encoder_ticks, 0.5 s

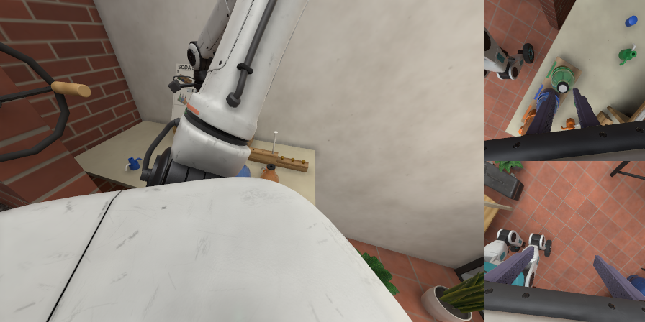R joints 18 109 14 128 -55 102 -138, 264 -352 298, 0 0 -100, 0 -100 0, 128. L joints 149 13 84 118 39 58 -110, 84 570 228, 0 1 -100, -17 99 1, 38. Torso joints 310. Base. Head 79 38. Camera 86 84 532, 15 77 -62, 98 -19 0
2252,3288,2209,3508,1425,3213,473,128,3742,2200,3008,3394,2492,2709,797,38,310,0,0,2048,2948,2484

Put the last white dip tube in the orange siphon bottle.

2252,3288,2209,3508,1426,3213,473,128,3628,2214,3116,3206,2547,2816,1017,38,310,0,0,2048,2947,2484
